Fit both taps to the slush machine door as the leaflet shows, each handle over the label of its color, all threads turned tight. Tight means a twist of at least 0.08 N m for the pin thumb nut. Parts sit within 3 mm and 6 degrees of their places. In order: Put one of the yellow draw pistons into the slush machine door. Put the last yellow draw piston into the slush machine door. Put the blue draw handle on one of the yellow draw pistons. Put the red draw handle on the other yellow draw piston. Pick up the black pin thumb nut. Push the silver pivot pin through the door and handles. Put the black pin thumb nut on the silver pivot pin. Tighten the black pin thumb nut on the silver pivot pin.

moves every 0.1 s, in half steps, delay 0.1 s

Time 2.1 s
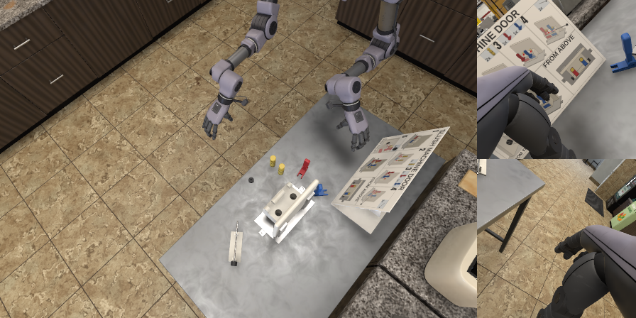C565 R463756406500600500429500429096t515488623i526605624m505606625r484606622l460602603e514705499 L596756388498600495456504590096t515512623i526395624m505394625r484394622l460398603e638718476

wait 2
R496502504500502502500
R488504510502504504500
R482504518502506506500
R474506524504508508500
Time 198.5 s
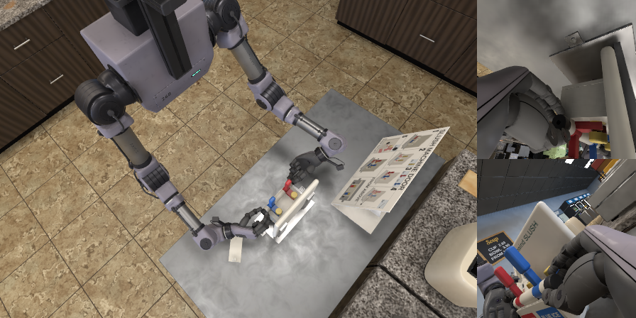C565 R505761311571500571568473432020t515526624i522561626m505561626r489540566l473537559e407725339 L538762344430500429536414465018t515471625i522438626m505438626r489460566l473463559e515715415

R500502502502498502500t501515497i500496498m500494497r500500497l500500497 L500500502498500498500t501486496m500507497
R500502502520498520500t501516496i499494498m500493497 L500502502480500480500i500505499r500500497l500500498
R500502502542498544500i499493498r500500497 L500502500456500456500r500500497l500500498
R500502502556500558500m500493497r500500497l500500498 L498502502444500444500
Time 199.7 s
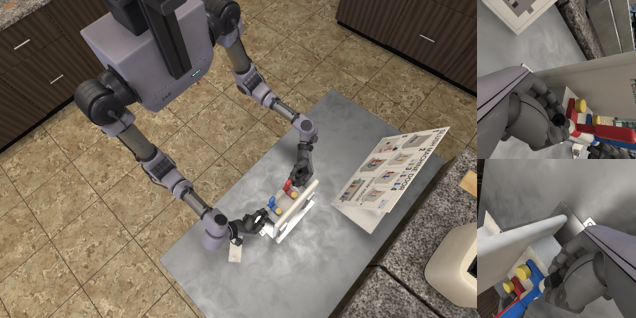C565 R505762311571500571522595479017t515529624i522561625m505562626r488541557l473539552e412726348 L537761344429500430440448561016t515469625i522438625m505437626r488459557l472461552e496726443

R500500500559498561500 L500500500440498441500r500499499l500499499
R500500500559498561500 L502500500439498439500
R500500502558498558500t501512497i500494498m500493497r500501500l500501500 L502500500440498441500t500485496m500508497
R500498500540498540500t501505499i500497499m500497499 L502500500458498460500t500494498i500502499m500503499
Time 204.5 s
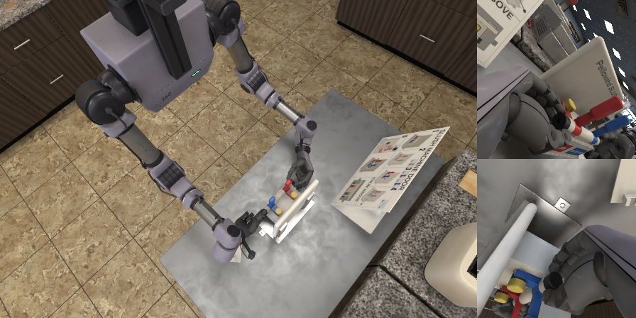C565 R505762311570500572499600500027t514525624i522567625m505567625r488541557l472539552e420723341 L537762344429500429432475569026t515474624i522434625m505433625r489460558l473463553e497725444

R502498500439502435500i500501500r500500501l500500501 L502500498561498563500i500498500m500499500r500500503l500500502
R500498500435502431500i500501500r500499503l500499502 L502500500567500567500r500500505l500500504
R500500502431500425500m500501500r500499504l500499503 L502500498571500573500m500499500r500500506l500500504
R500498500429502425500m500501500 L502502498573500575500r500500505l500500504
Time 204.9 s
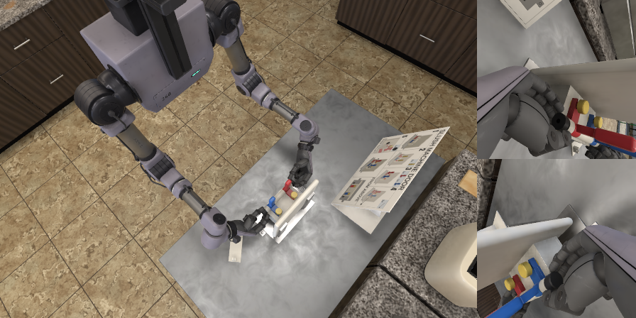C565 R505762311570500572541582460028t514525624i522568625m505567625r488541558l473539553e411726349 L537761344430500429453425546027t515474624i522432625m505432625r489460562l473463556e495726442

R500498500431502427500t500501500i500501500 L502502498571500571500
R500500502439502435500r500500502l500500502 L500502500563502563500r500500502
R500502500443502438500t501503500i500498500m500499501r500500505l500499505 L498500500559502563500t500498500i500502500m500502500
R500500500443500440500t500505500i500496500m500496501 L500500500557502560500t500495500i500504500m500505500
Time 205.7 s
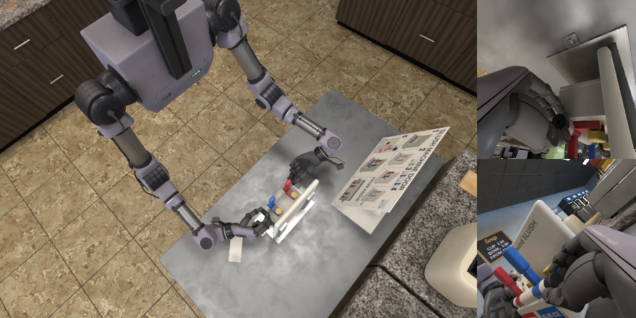C565 R505761311570500571568473432021t515528625i522563625m505563625r489540566l473537560e406725339 L538762344430501428535413465020t515472625i522436625m505436625r489460566l473463559e514716417

Rt501511497i500498499m500496499r500500497l500500498 Lt500494498i500500499m500501499
Rt501512497 Lt501486497i500501499m500502499r500500498l500499498
Rt500509498m500497499r500500497l500500497 Lt501484496i500503499m500505499r500500497l500500497
Rt500510497i500497499m500496498r500500497 Lt501490498i500504499
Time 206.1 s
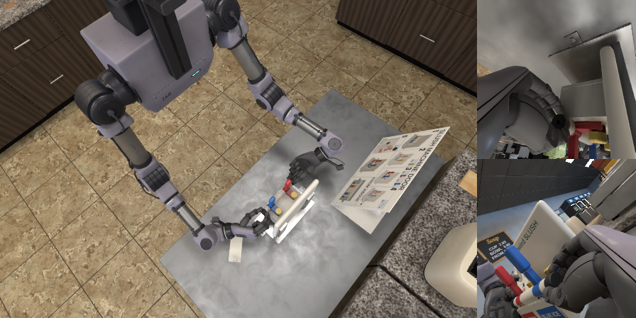C565 R505761311570500571568473432019t515529624i522563625m505563625r489540563l473537558e407725338 L537762344430500429535413465018t515469624i522437625m505437625r489460564l473462557e515715415

Rt500511497i500496499r500500497l500500498 L498500500m500505498r500500497l500500498
Rt500513497i500495499m500495498l500500498 Lr500500497l500500498
Rt501514496r500500497l500500498 Lt501490497m500505498l500500498
Rm500494498l500500498 Li500504499r500500497l500500498
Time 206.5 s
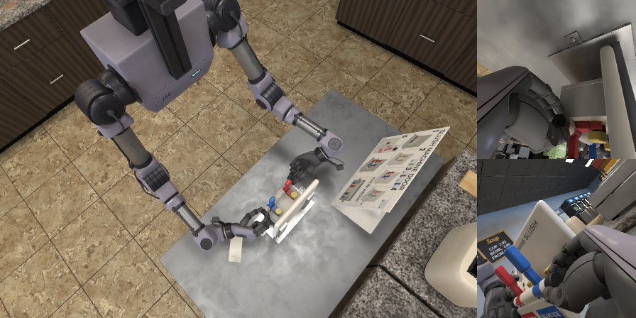C565 R505761311570500571568473432018t515529624i522562625m505563625r489540560l473537555e407725338 L537762344430500429535413465017t515470624i522437625m505438625r489460561l473463555e515716415

Ri500495498r500501497l500501498 Lt501489497m500505498l500499498
R500500500506500506500t500514496l500501498 L500500498494500496500t501487496i500505498m500506497r500499497l500499498
R500500500526500528500 L500500498474500474500
R500502500548500548500r500501498l500501498 L500500498452498452500t501486496i500506498m500507497r500499498l500499498
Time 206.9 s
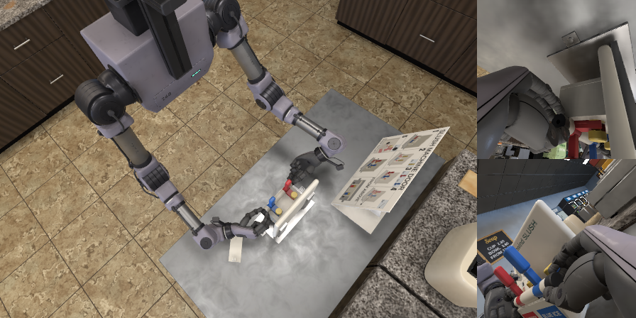C565 R505761311570500571570479432018t515530624i522562625m505562625r488541557l473538553e406725339 L537762343429500429532410469017t515469624i522437625m505438625r488460558l473462553e514716416

R500502500556500556500t501513497i500497499m500495498 L498500500442498442500r500499499
R502500498558500558500t501514496i500495499r500501499l500501499 L500500500442500442500m500507498r500499499l500499499
R502500500559502563500m500494497l500501499 L500500500441500439500r500499499l500499499
R500500500565502569500t501513496r500501500 L500500500433498433500
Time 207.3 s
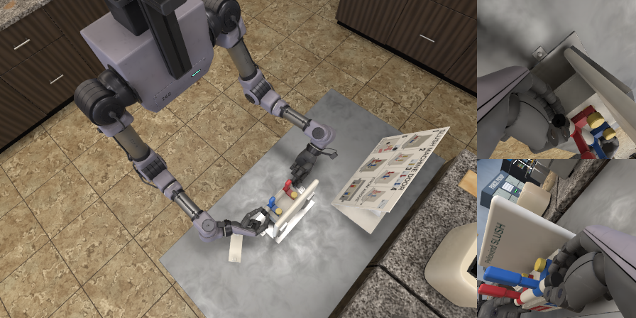C565 R505761311570500572566538436018t514530624i522563625m505563625r488542556l472539551e402727349 L537762343429500429490401510017t516469624i522438625m505438625r488458557l472461551e504723428

R500502500569500573500 L500500500429498429500
R502502498571500575500 L500498498427498427500
R500502498569498571500 L500498498431498429500
R500502500565498567500 L498500500435498433500
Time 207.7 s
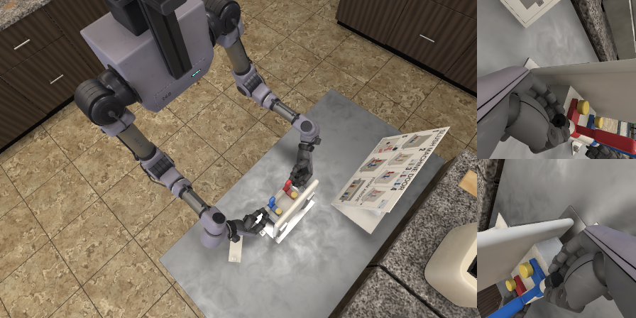C565 R506762311571500570530591470018t514530624i522562625m505563625r488543556l472540551e410727350 L537761343429500430445437555017t516469624i522438625m505438625r488458556l472460550e496726441

R500502500561498565500 L498500500439498439500t499487496r500499500
R498500500559498563500 L498500500438500441500
R498500500558496558500 L498500498440500441500
R498500500556496554500t502510497i500497499m500495498 L500500498444498444500t500490497i500504499m500505498
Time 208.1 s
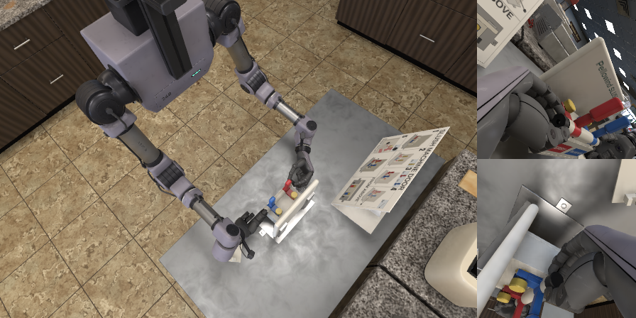C565 R506762311571500570484597516018t514530624i522562625m505563625r488543556l472540551e422722339 L537761344429500430430498571017t515469624i522438625m505438625r488457556l472460550e499725443

R498500500536498534500t501503499i500499499m500498499 L500498498466498466500t500497499i500501499m500502499
R498500500514498514500t500499500i500501500m500501500 L500498498486500488500t501500500i500499500m500499500
hold
R498498500496498496500t500499500i500501500m500501500 L498500498504500506500t500501500i500499500m500499500
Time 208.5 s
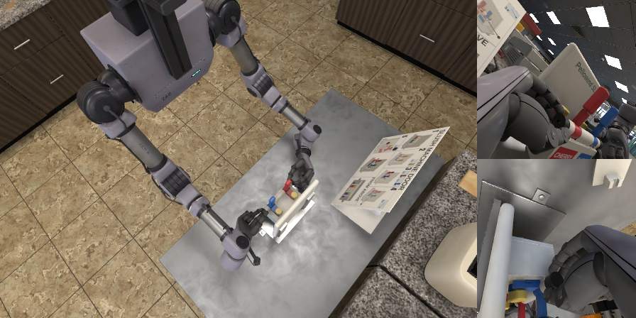C565 R506762311570500571464586536021t514528624i522563625m505564625r488543556l472540551e429716330 L537761344430500429432528567019t516471624i522437625m505437625r488457556l472460550e506723437

R500498500474500474500i500501500m500501500 L498502498526502526500i500499500m500499500
R500500500452500452500t500497500i500503500m500503500 L498502500548502548500t500502500i500497500m500497500
R498500502444500442500 L498500502558500556500t500502500
R500498500443500440500t500498500r500499501l500500501 L500498500558498558500i500498500
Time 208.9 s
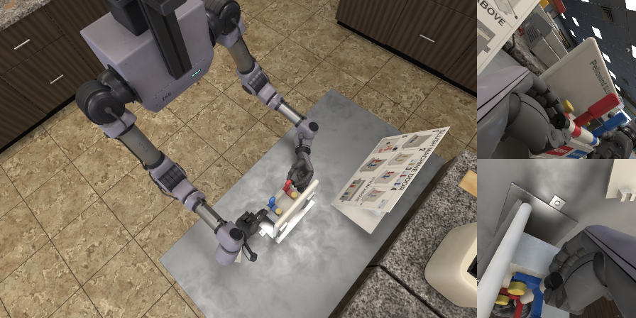C565 R505762311570500571486598513024t514527624i522566625m505566625r488543556l472540551e424720336 L537762344429500430430494571023t516473624i522435625m505435625r488457556l472460550e501725441

R500498500441500437500i500501500r500498505l500499504 L502498498559498561500m500498500r500501501l500500501
R500498500437502433500t501500500i500501500m500501500r500499505l501498506 L502502498563498565500i500499500r500502504l500501504
R500498500433502429500r500499505l501498506 L502502498567500569500r500503507l501502506
R500498500429502427500i500501500r500499505l500499504 L502500498571500573500t499501500i500499500r500502507l501502507
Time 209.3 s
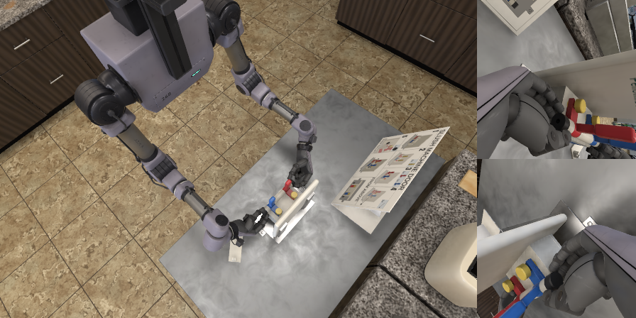C565 R505762311570500572533589468027t514525624i522567625m505568625r488541560l473538555e413726347 L537762343430499429447434553026t516474624i522433625m505432625r488459558l472461553e495726443

R500498500429502425500l500500503 L502502498573500573500m500499500r500501506
R500500500435502429500r500499503 L500502500569500569500l500500503
R500500500441502435500l500500501 L500502500561502563500
R500502500441500437500t500503500i500498500m500498500r500500502l500500501 L500500500559502563500t500497500i500501500m500503500r500500501l500500501
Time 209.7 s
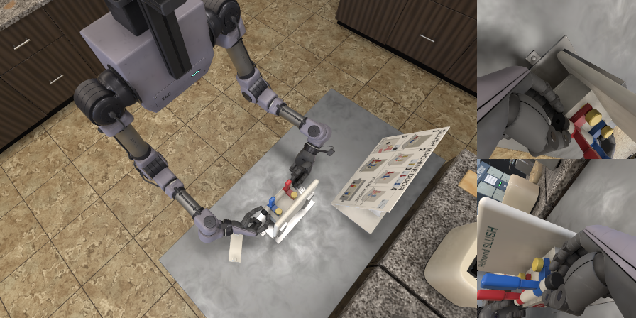C565 R505761311570500572567534435028t515525624i522568625m505568625r489540565l473538559e403727351 L537762343431500428492401507028t515475624i522432625m505432625r489460565l473462559e501724432

R500500500442500442500t500505500i500497500m500496500r500500501 L500500500557502560500t500495500i500503500m500504500
R500498498446502444500i500497500m500497501 L500500500556504556500m500504500
R500498498464502462500t500504500i500497500m500497501 L498498500536504536500t500501500i500503500m500504500
Rt500498500i500497500m500501500 L498498500514502516500t500501500i500503501m500504501
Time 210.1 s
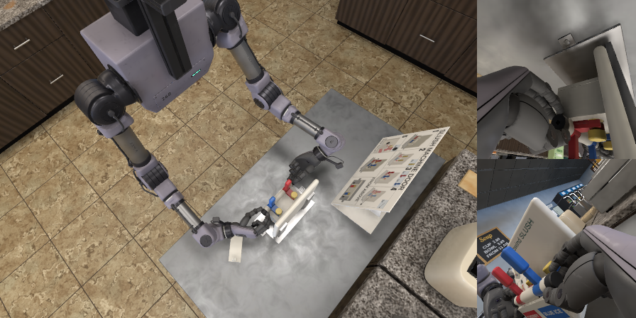C565 R506761311570500571569474432022t515528625i522565625m505564625r489540566l473538560e406725339 L538762343430501428534412466021t515472624i522435625m505436625r489460566l473462559e514716416

Ri500497501 Lm500499500
Ri500496501m500502500 Li500504500m500498500
Ri500495500 Li499506500
Ri499493499 Lt500498500i500502500m500501500
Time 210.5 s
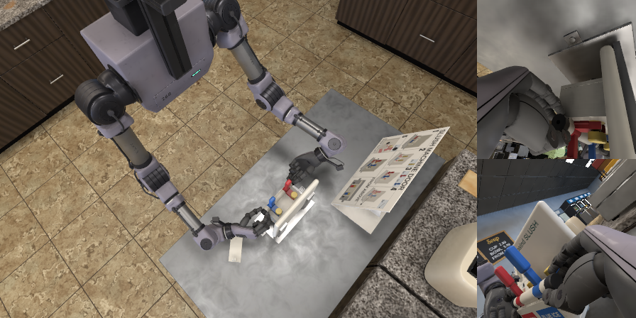C565 R505761311570500571568472432023t515526624i522562626m505566625r489540566l473538560e407725338 L537762343430500429536413465022t515474625i522438626m505435625r489460566l473462559e515716415

Rt501505499i500497499m500499500 Lt501492498i500503499m500504499r500500499l500500499
Rt501510498i500496498m500497499r500500498l500500498 Lt501487497i500504498m500506498r500500497l500500497
Rt501511498m500496499r500500497 Lt502486496i499507497m500506498
Ri500495498l500500497 Lr500500497
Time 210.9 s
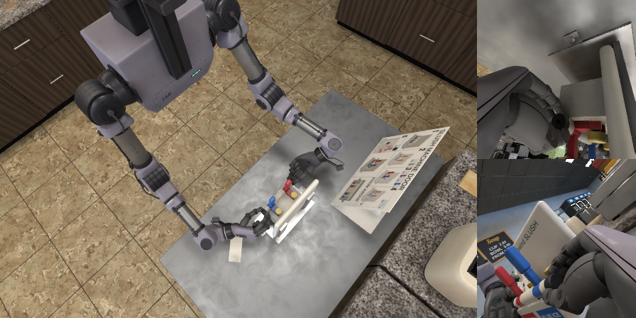C565 R505761311570500571569473433020t515528624i522561626m505564625r489540565l473538559e407725338 L537762343430500429536413465018t515471624i522438626m505438625r489460564l473462558e515716415

Rt500506499m500499500r500500497 Lt501491498m500503499r500500497l500500498
R500500500t500507498i499493498m500498499r500500497l500500498 Ll500500498
R500502500510500512500t501509498i499492498m500497499l500500498 L500500500490500488500r500500497l500500498
R502502502534500536500r500500497l500500498 L500500500466500466500t501490498r500499497l500499498
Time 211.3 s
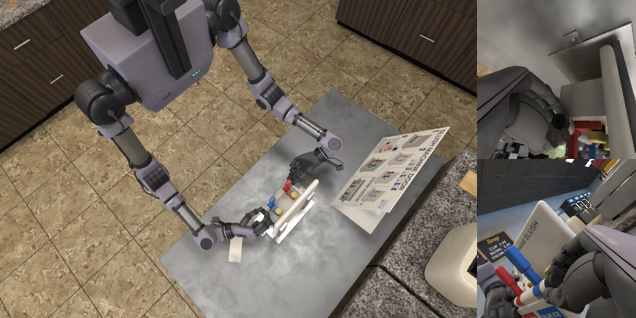C565 R505761311570500571569474432019t515528624i522561625m505563625r489540561l473538556e407725339 L537762343430500429535413466018t515471624i522438625m505439625r489460561l473462555e515716415

R500502502552500552500t501511497m500498499l500500498 L500500500448500448500
R500502502558500556500t501512497m500498499r500501497l500501498 L500500500442500442500t501489497m500503499r500499498l500499498
R500500500559500563500t501513496i499490497m500496498l500501498 L500498498439500439500t502487497i499508498m500504499r500499498l500499498
R500500500559502565500r500501498l500501498 L500500500439498439500t502486496i499509497m500505498
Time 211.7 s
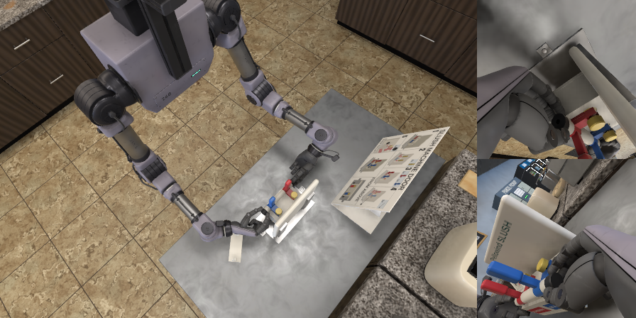C565 R506761311569499572569527433018t514529624i522561626m505563624r488541558l473538554e402727348 L537762343429500429497400502017t515471624i522438625m505439625r488459558l473461553e506722426

R502502500563502567500r500501498l500501498 L500498500437498435500r500499499
R500502500563500565500 L500498500435498435500r500499499l500499499
R500502500559500563500t503513497r500501499l500501499 L500500500439498439500t500486496
R500502500538500540500t504509498i499493498m500497499r500501500 L500500500462498462500
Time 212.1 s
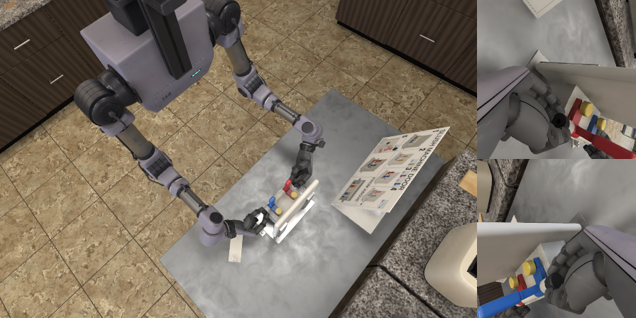C565 R506761311570500571542581459018t512529624i522561626m505563624r488542556l472540551e408727351 L537762343429500430454424546017t517470624i522438625m505440624r488458556l472460551e496726439

Rr500501500 L502500500486498486500
Rt504510498
Rt502511497m500495498
Rt502515495i499492497m500493497 Lt499483495i499511497
R496502504504500504500t502525491i499487495m500489495r500500501 L500500500496498498500t500474490i499516494m500509496
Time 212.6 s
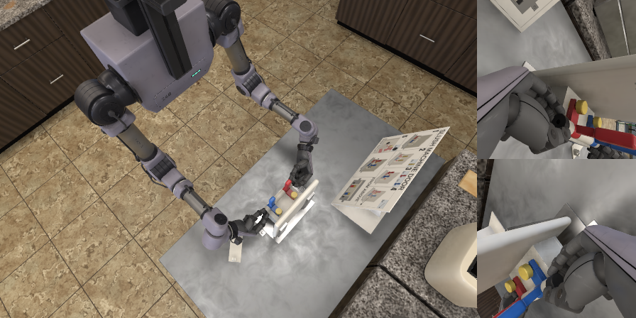C565 R506761311571500571531590469017t515530624i522559625m505564624r488543556l472540551e412726349 L537762343430500429446435554017t516471624i522438625m505440624r488457556l472460551e495726442

R496502504508500508500t503528489i499485494m500487494 L500500500492500494500t500471488i499518493m500511495
R496504502514498514500i499485494 L500500502486500486500t501470488
R496504504522498522500m500486494r500500499 L500500502478500476500m500511495
R496504504528500528500 L500500502472500470500
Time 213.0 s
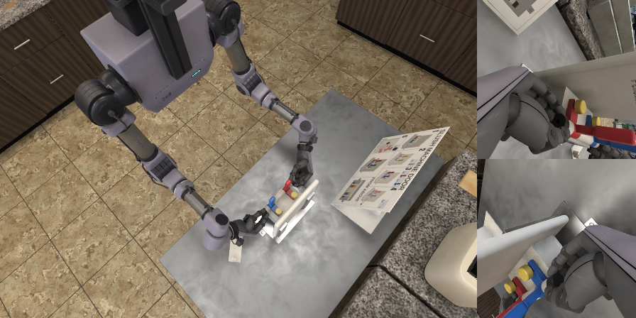C565 R506761311570500571526593474015t514531624i521558625m505564624r488543557l472540551e413726348 L537761343430500429442442557015t516470624i522439625m505440624r488457556l472460551e495726443

R494504504530500530500 L500498500470500472500
R494504506520498520500t508528489i499487495 L502498500480498482500
Rt506527489i499488495m500482492 Lt498471488i499518493
R490506510504498502500t502523490m500480491
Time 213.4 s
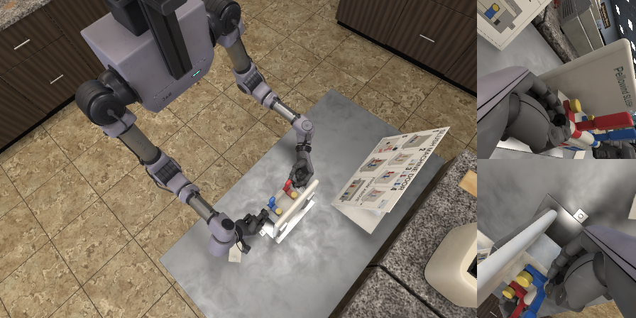C565 R507761310571501571508599491009t516536623i521553624m505565625r488543556l472540551e418724343 L537762343430500429433465566015t517470624i522439625m505441624r488457556l472460551e495726444

Rt499520491i499489496m500483494
Rt499515494i499492497m500487496 Lt499477492i499513496m500508497
Rt500505498i500498499m500496499 Lt499492498i500505499m500503499
Rt500500499i500501500m500500499 Lt501500500i500499500m500499500
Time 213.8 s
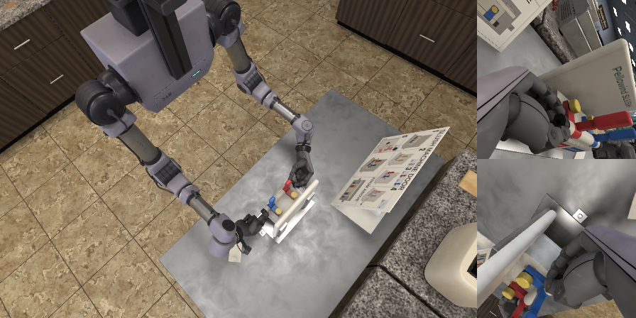C565 R507761310571501571508599491004t520540622i521552624m505565625r488543556l472540551e418724343 L537762343430500429433465566015t516470624i522439625m505441624r488457556l472460551e496726444

Ri500501500m500501500 Lt500501500
Rt499500500i500501500 Lm500499500
Rt499499500i500501499m500500499 L496500502t500500499i500499500m500499500
R492506510498498496500t499497500i500503499m500502499 L496502504504500504500t500501499i500496500m500498499
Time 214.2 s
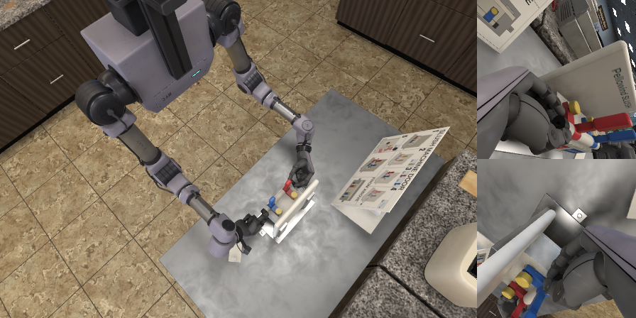C565 R507761310571501571507599492007t521539621i521554624m505567625r488543556l472540551e418724343 L538761343430500428433466566020t517473625i522438625m505439625r488457556l472460551e496726444

R492504510474498472500t497491501i501509500m500505499r500499503l500499502 L496502504528502528500t500503500i501494500m500494500r500501503l500501502
R492504510450500448500t494487502i501513501m500506500r500499505l501498505 L496502502552502552500t499503500m500494500r500502506l501502505
R494502508439500435500t492487503i501513501m500503501r500499505l501498506 L496504502561500563500t498501500r500503507l501503506
R498498502435500431500t492490502m500500501r500499506l500499505 L500502500565500567500m500498501r500501506l500501505
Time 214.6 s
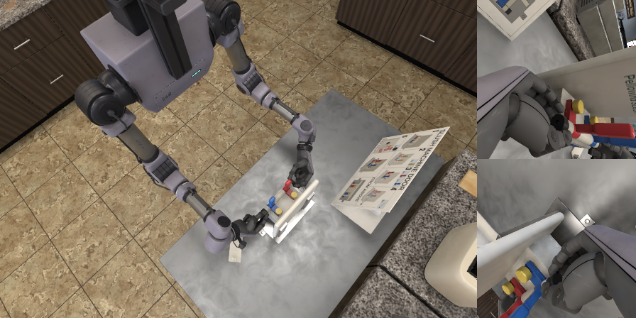C565 R506762311570500571526593474022t520530623i522563624m505571625r488542558l473539553e413726348 L537761343429500429443441557027t517475624i522433625m505434625r488459559l473461553e495726443

R502496498435502431500t497497501i500504501m500498501r500499505l500500504 L502500498565500567500t499499500r500500504l500500504
R502496498437502431500t500502500i500500501r500499504l500500502 L502500498563500563500r500500503
R500498502437502433500t502504500i500497501r500499503 L500502500563502563500
R502500502441502437500i500500501m500499500l500500501 L500500500559502561500i500501500m500501500
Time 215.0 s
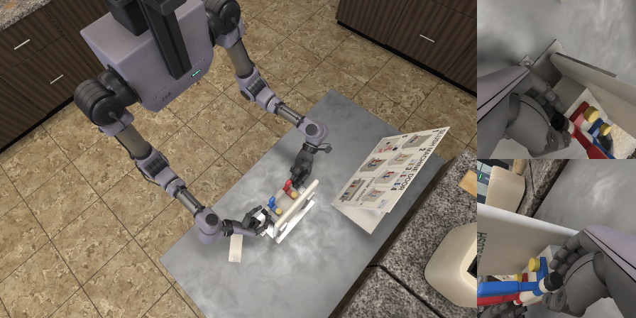C565 R505762311569500572564547439033t513523625i523571625m505570625r489541564l473538559e403727351 L537762343430500428483403517028t515475624i522432625m505432625r489460565l473462559e500724433

R502500500443502438500t501505500i500497500m500496500 L500498500559502563500t500496500i500504500m500505500
R502498498443500438500t500505500i499495500m500496501 L500500500559502561500i500505500m500506500
R502498498456502456500t500505500i499493499m500497501 L500498500544504544500t500496500i500505500m500506500
R502496498480502480500t500505500i499493500m500496501 L500498500520504520500t500499500i500505500m500506500
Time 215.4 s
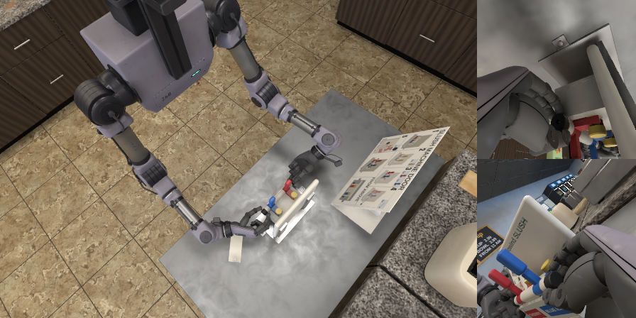C565 R505761311570500572570479432023t515528625i522567626m505565625r489540566l473538560e406725339 L537762343431500428532410469021t515472624i522436625m505436626r489460566l473462559e514716416

Rt500501500i499494500m500495500 Lt500502500i500503500m500501499
Rt500500499i500495500m500494500 Lt500496499i500501499m500502498
Rt501506499i500498499m500498499 Lt501489498i500502499m500503498r500499498l500500498
R500502502514500514500t502515496i500497498m500497498r500500497l500500498 L500500500484500486500t501488497m500504498r500500497
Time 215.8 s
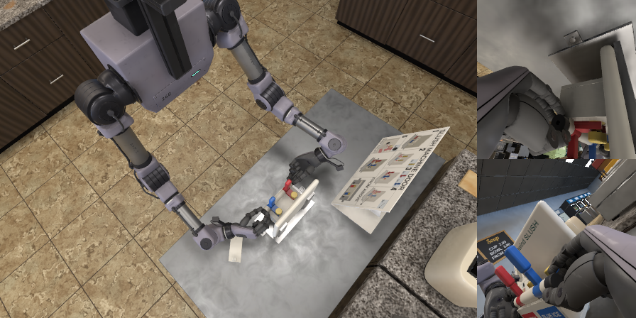C565 R505761311570500571568473432020t514527625i522561626m505562626r489540566l473538560e407725339 L537762343430500429536414464020t515473624i522438625m505438625r489460566l473462559e515715415

R500502502538500538500t502520495i500496498m500496497 L500500500462500462500t501490498i500504499l500500497
R500502502552500552500i500494498m500494497r500500497l500500497 L498500502450498448500i500506499m500506498r500500497
R500500500554500556500t503516496r500500497 L500500500444498446500r500500497l500500498
R500506500554502556500r500500497l500500498 L500500500444500446500t498490497i500505498m500507498l500500498
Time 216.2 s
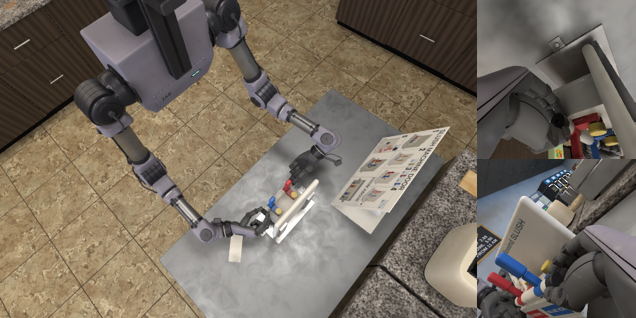C565 R506761311570499572572506430018t513530624i522561625m505564626r489540563l473538558e402727346 L537762343430501429513402486017t517469624i522438625m505438625r489460563l473462556e508721423

R498510502556502558500i500497499l500500498 L500500502444500444500t497488497i500505498r500500497l500500498
R498510504542500544500t502515495m500491497r500500497l500500498 L500500502460498460500t497488496i500505498l500499498
R500506502520500522500 L500500502480498480500t496488496r500499497l500499498
Rm500492497r500501497l500501498 Ll500499498
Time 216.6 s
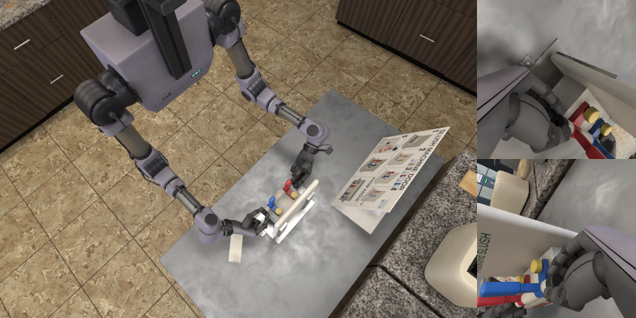C565 R506761311571500571558557442017t514530625i522560625m505563625r489540560l473538555e404728352 L537762343430500429475406524015t518469624i522439625m505439625r489460559l473462554e499725434

hold
Lt495488496r500499499l500499498
R498504502502498502500t504525491i499492497m500488495r500501499l500501498 L500500502498500498500t496479493i499509497m500511496l500499499
R498504504504498506500t505531487i499489496m500485493 L500500502496500496500t498473489i499513496m500514494r500498499
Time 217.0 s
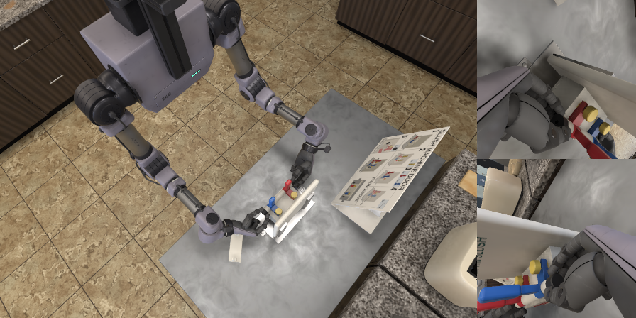C565 R506761311571500571558558442017t514530624i522560625m505563625r488541557l473539553e405727352 L537762343430500429474407525016t517469624i522439625m505439625r488459557l472461552e499725434

R498504504510500512500t505532487m500484493r500501499 L500502502488500490500t498472488i499513495m500515493
R498506504520500520500i499489496r500501499l500501499 L498502502480500480500t498472488i499514495m500516492
R498506504528498528500m500483492r500501499 L498500502474500472500
R496506504532498532500t509532486 L498502502468500470500
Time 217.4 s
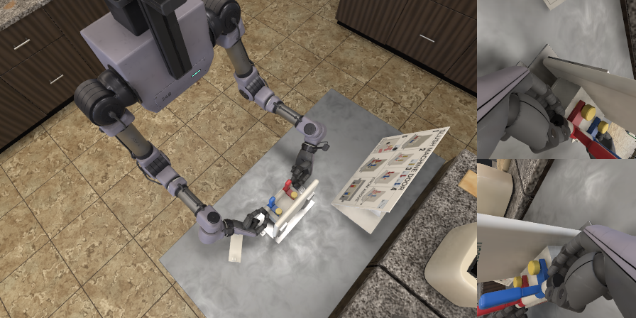C565 R506761311571500571551569449015t511530624i521558624m505563625r488542556l472540551e407727352 L537761343430500429464413535014t518468624i522440625m505439625r488457556l472460551e497726438

R496506504524498524500 L500502504474500476500
R496506504512498512500
R496508506t508531487i499493497 L498502504t495472488i499512495m500515493
Rt503527489m500481491 L498502504
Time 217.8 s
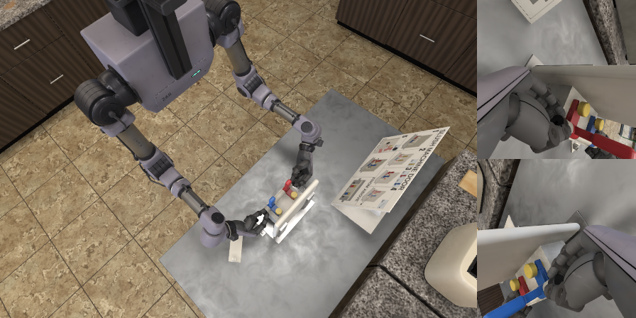C565 R507760310571500571541582459006t520538622i521554623m505564625r488543556l472540551e409727350 L538761343429500429454424546013t518468624i522441624m505439625r488457556l472460551e496726440

Ri499493497m500484493 Lt498474489i499511496
Rt497511495i499493498m500488495r500500501l500499501 Lt499486496i500505499m500508497
Rt495498501i500501500m500496498r500498505l500498504 Lt502500500i500499500m500501500
Rt493484504i501510502m500504500r500499505l501498506 Lm500500499
Rt493479504i501512501m500507500r500497507 Lt501500500i500499500m500499500
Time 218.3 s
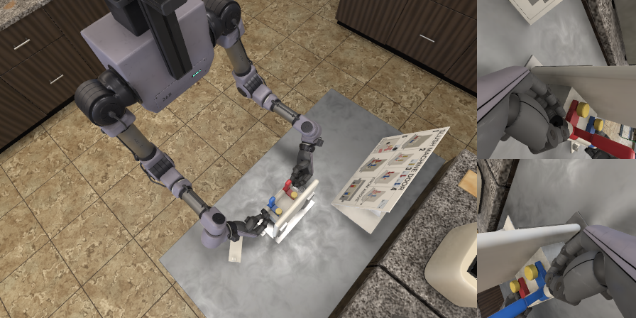C565 R507761310571500571541582459000t522546620i521556624m505562625r488542557l472539552e410727350 L538761343430500429453424546016t516470624i522441625m505438626r488457556l472460551e496726440

Rt492476504i501510501m500507500r500499506l500499505 Li500499500
Rt491480502r500499505 Lt500500499i500498500m500499500
R498502504480500478500m500501501 L498500500520500520500t500504499i501494500m500494499r500501501l500500501
R502498500448500446500t499500500 L500500498550500552500t499505500i501493500m500495500r500502505l500501504
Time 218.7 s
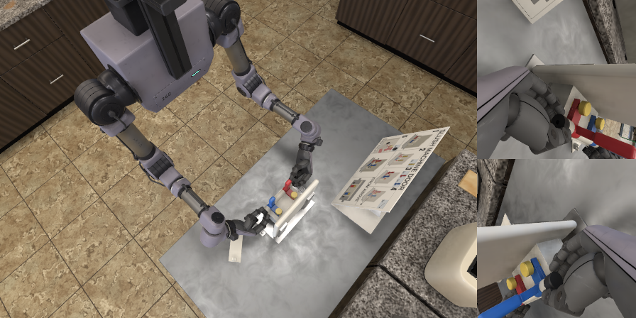C565 R505762311570500571540582460030t515523624i522568625m505569625r489540565l473538559e409727351 L537762343430500429453424546019t517471624i522438625m505437626r488457556l472460551e496726440

R500500502435500433500t502505500 L500502500565500567500t498504500m500496500r500501505l500501504
R500498502435500433500 L502500500565500565500t499501500i500497500r500501505l500501505
R502498502441500437500t502502500m500499500 L502498498561502561500t499498501i500500501m500502500r500501506l500501505
R502500502443500440500t501504500i500496500m500496500 L500500500559502561500t500495501i500503501m500505500l500501504
